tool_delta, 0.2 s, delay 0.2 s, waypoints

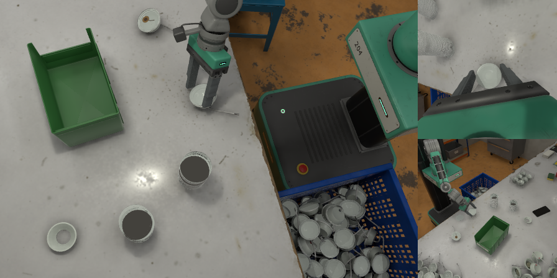R 56 847 388, -12 89 -44, -52 32 79, 68. Camera 895, 9 95 30, 100 -10 0

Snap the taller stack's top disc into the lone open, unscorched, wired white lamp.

R497500505499499500495
